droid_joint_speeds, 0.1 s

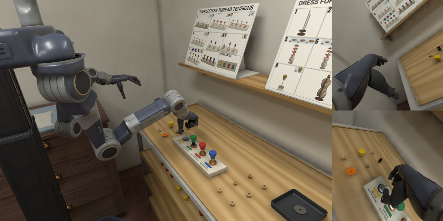R joints -49 27 48 89 2 -76 -30, 521 -37 78, -2 8 -100, 87 50 2, 18, tips 17 24 107, 17 70 107, 6 43 74, -10 40 66, -22 39 60. L joints 22 -7 30 127 52 -72 -43, 399 351 201, 50 0 -87, -87 0 -50, 96, tips 15 12 123, 21 -106 124, 4 -106 125, -13 -107 122, -28 -104 102. Torso joints 587. Base. Camera 93 -819 589, 36 84 -41, 90 -43 -8

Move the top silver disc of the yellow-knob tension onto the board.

[-0.18, -0.07, 0.31, -0.22, 0.04, 0.32, -0.17, 0.82, 0.000, 0.000, 0.000, 0.000, 0.000, 0.000, 0.000, 0.000, 0.000, 0.000, 0.000, 0.000, 0.000, 0.000, 0.000, 0.00, -0.03, -0.01, -0.02, 0.02, 0.04, -0.03, 0.00, 0.000, 0.000, 0.000, 0.000, 0.000, 0.000, 0.000, 0.000, 0.000, 0.000, 0.000, 0.000, 0.000, 0.000, 0.000, 0.010, 0.000, 0.000, 0.00]
